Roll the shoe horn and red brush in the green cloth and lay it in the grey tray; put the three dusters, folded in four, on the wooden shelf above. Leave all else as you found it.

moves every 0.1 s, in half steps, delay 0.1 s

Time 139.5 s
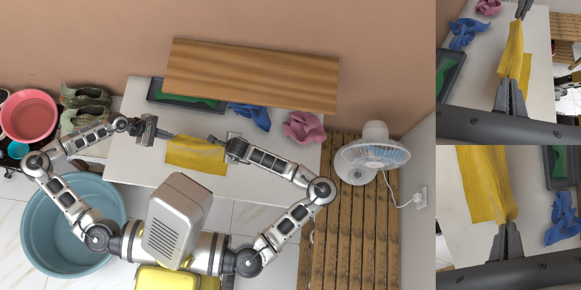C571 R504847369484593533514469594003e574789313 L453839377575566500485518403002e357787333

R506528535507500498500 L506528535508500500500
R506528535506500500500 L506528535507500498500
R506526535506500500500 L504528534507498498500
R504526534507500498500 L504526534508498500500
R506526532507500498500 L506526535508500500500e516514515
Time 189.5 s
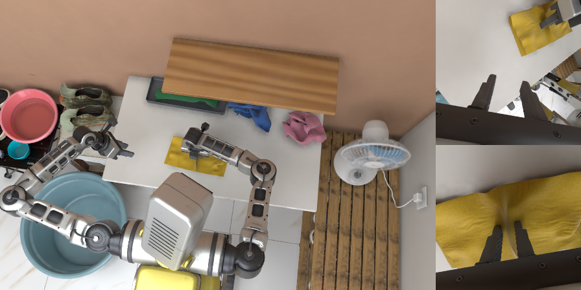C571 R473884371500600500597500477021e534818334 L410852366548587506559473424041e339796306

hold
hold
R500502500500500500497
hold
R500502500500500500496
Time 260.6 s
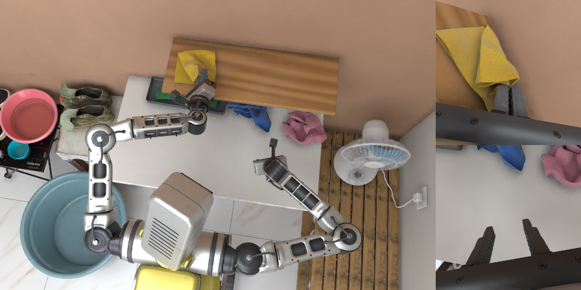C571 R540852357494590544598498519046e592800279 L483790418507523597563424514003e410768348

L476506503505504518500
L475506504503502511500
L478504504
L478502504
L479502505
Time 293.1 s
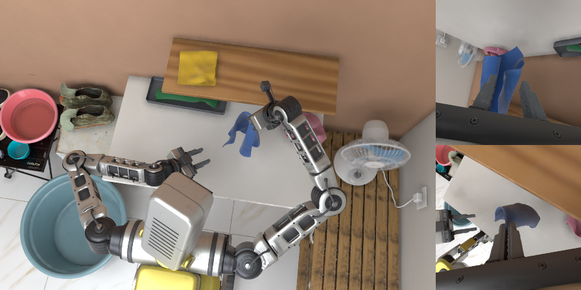C571 R523793374461588525578518560002e577779306 L484835356572550547447497585039e374820342

hold
hold
hold
hold
hold
hold
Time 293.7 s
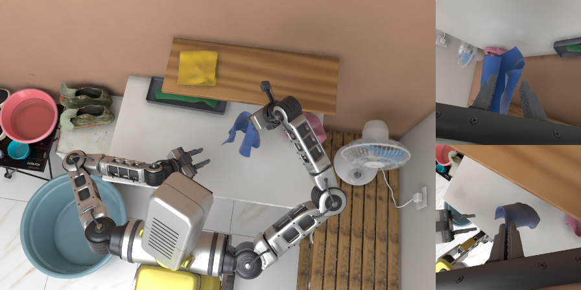C571 R523793374461588525578518560002e577779306 L484835356572550547447497585039e374820342

hold
hold
hold
L503500503503500497500
L506500505504498493500
L510498507508498485500
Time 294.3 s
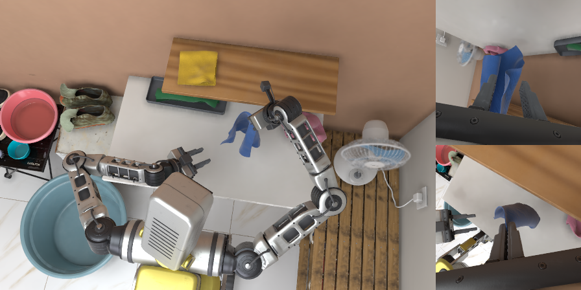C571 R523793374461588525578518560002e577779306 L484834357573549548447497584039e374821342

L515496511510498480500
L519496515513498477500
L522496517512498475500
L523498516512498478500
L522500515510498480500
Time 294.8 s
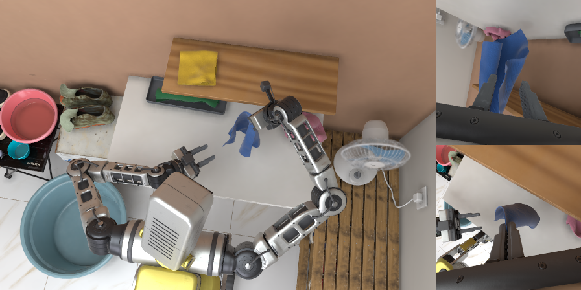C571 R523793374461588525578518560002e577779306 L489834360579529553444499583039e375830338

L523500516508498485500e515526492
L522498517507500490500
L522498517505500494500
L523502516503500494497
L523502516503500494500
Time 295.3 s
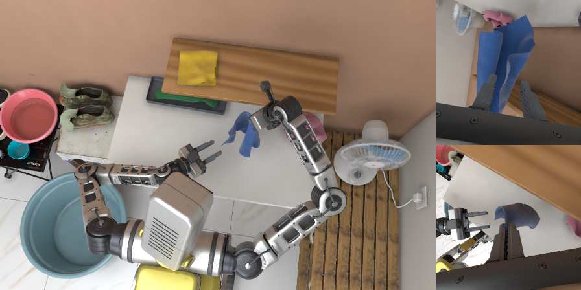C571 R523793374461588525578518560002e577779306 L496834365582516555444500583036e380838336

L523502516504500496500
L523502516503500497500
L523502516503500497500
L522502515
L519502512
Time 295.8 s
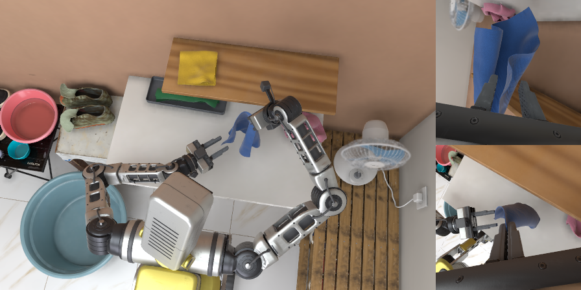C571 R523793374461588525578518560002e577779306 L502834369582512556444500583036e385840337

L515500508
L507502504
hold
L500502500
L500500500500500500496
hold
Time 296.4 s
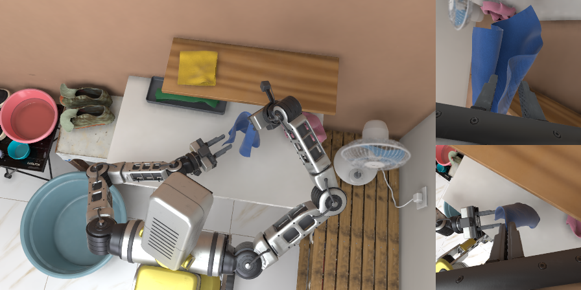C571 R523793374461588525578518560002e577779306 L504834370582512556444500583036e388841338

L500500500500500500496
hold
L500500500500500500496
hold
L500500500500500500496
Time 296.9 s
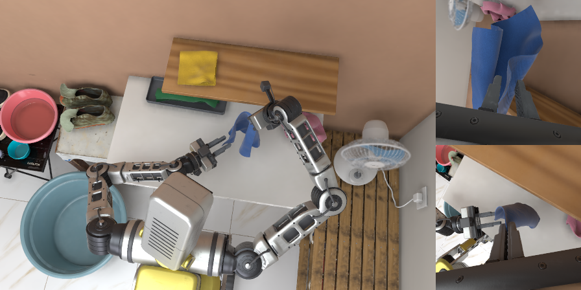C571 R523793374461588525578518560002e577779306 L504834370582512556444500583024e388841338

hold
L500500500500500500496
hold
L500500500500500500496
hold
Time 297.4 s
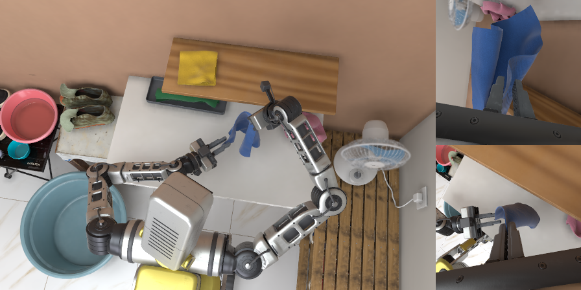C571 R523793374461588525578518560002e577779306 L504834370582512556444500583016e388841338

L500500500500500500497
hold
L500500500500500500497
hold
hold
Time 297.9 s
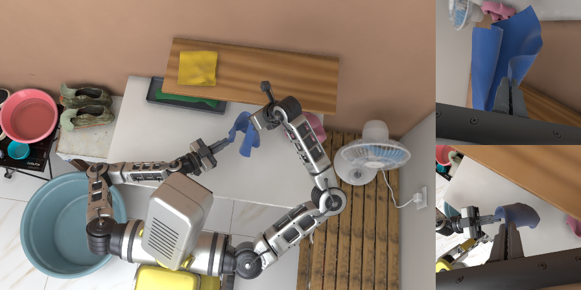C571 R523793374461588525578518560002e577779306 L504834370582512556444500583002e388841338

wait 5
R501500499503498500500 L499498501
R504498498504494498500 L499494501499500501500
R510496498507490495500 L499488501497500503500
R514494497508488494500 L499484499497500506500
R518492495511484491500 L497478500498502509500
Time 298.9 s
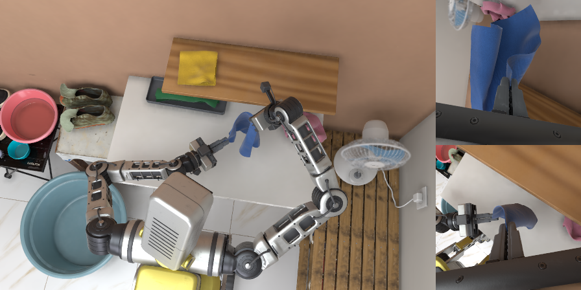C571 R525792374461588527575514565002e578779305 L504833371582514556444500583002e388839339

R521492492514478488500 L497474500498502511500
R524492492516476488500 L496470502496502513500e500446530
R527490492518474486500 L497468500498502514500e500442530
R529490492518476486500 L497468500499502516500e503442527
R527490492516476485500 L497468500499502516500
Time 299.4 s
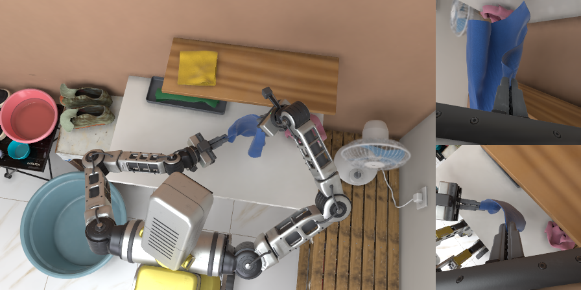C571 R532790372465588532559494581002e581780301 L503824371580526554446494584002e388824347

R527490492515478487500 L499466501501504514500
R525490493514478488500 L499468501502504515500
R525490493515480489500 L499468501504504517500
R525490493515482489500 L500468500505506515500
R525492493515484489500 L500470500505506515500
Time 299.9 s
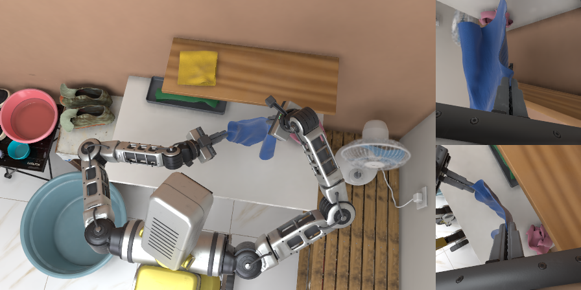C571 R538787370468587538542477588002e583781297 L503816371578535552450486585002e389813351

R527492494512484490500 L500470500505506515500
R525492496511486491500 L501470501505506515500
R524492495511490494500 L501470501506506514500
R522492493511492494500 L501470501511508515500
R522492496511492494500 L501472501514510518500e506448500
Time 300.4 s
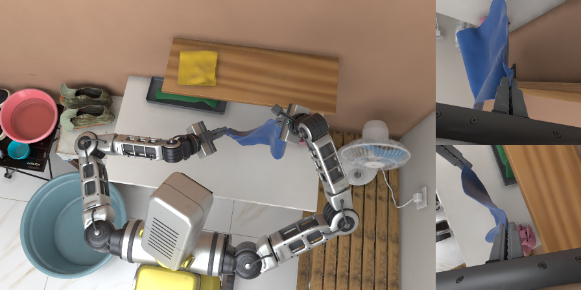C571 R545785368470585544529464589002e585782293 L503808371576543549458475587002e391800352

R521492498513492495500e509504481 L504472501515510519500e508448500
R520494496511492497500e509502481 L506472500518512522500
R518492495511492497500 L506472500520516523500
R517494496510494498500 L507474501521518524500
R518494498510494498500 L510474501522518523500
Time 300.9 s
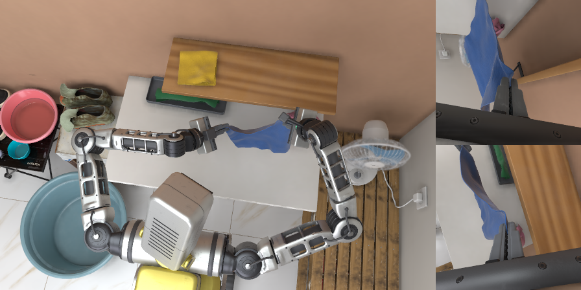C571 R550783367470581550521454586002e588783288 L504801371572550548475454585002e393788352

R520496496510494498500 L511474499522520523500
R520494496510496498500 L511474499522520523500
R518494498510496498500 L513474501524520522500
R520494496510494498500 L516474501524518522500
R521494495511494499500 L516474501521518522500
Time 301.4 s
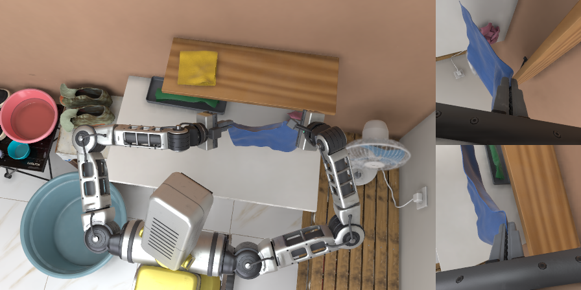C571 R555782367469577556516446583002e589786284 L507794371570555546502434575002e398778351

R522492496511496499500 L516474501518516519500
R522494496513498498500 L517474502515514516500
R525494496513498498500 L518476501513512515500
R528494496513496498500 L521476500510508512500
R532492497515496498500 L523474502506504508500
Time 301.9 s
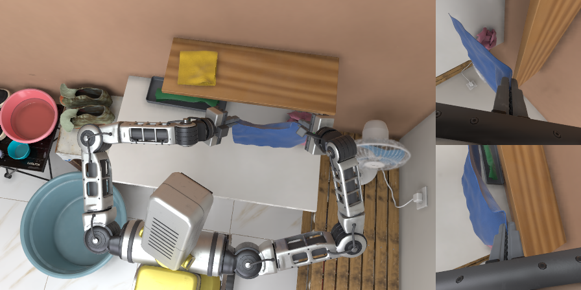C571 R562780365468570563513437577002e591788278 L512787372566560545523426563002e404771349

R537492498517498496500 L527474503506500505500
R544494499517500496500 L536476505511494499500
R553492505518500498500 L546476509517490496500
R557492509521500498500 L552478512521486495500e554474482
R554494509521500498500 L553480510522486493500e554474479
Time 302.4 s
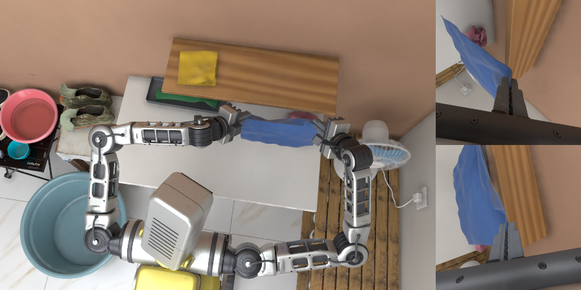C571 R573778366468560573510425566002e593791271 L522781373563555554522420556002e415766347

R547494508517500496500 L547484508519488491500e547486484
R537496507513500498500 L536488508515490492500
R524496506508502500500 L523492507511492494500
R514498502506502500500 L514494502
R506498503 L506496500503498497500
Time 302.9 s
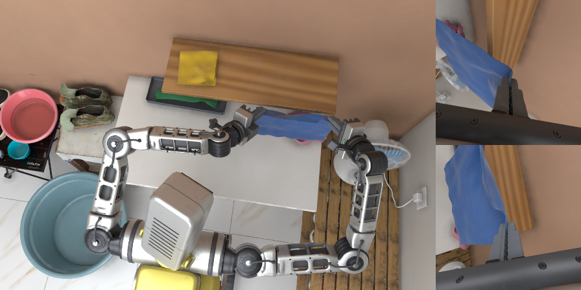C571 R583777367470551580509417556002e593793267 L532777375560543567512412546002e427762343

R501500501
hold
hold
hold
hold
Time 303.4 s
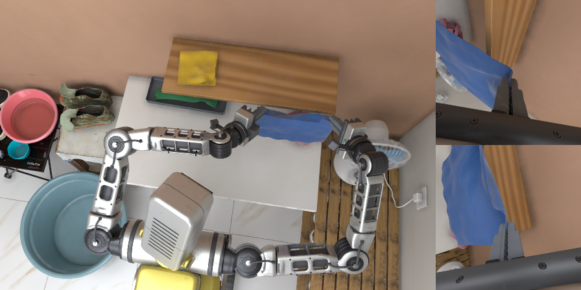C571 R584776368470551581509417555002e593793267 L532777375560542568511411545002e427762343

hold
hold
hold
hold
hold
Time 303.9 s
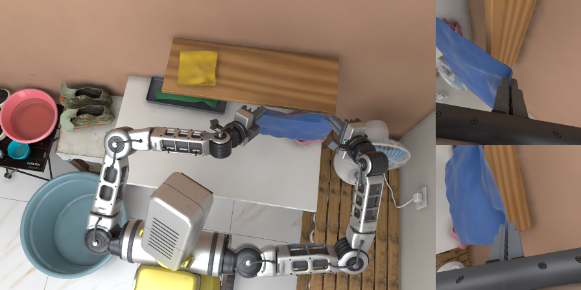C571 R584776368470551581509417555002e593793267 L532777375560542568511412545002e427762343

hold
hold
hold
hold
hold
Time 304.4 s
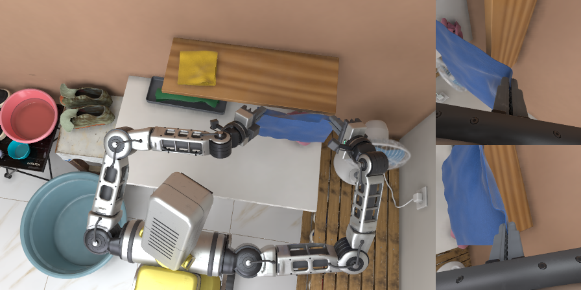C571 R584776368470551581509417555002e593793267 L532777375560542568511412545002e427762343

hold
hold
hold
hold
hold
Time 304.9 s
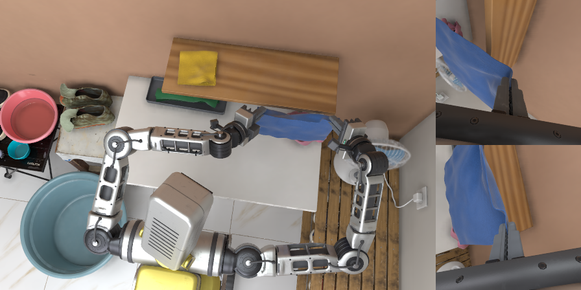C571 R584776368470551581509417555002e593793267 L532777375560542568511412545002e427762343

hold
hold
hold
hold
R504500501501498499500 L503500503
R509498502 L507500504503500500500
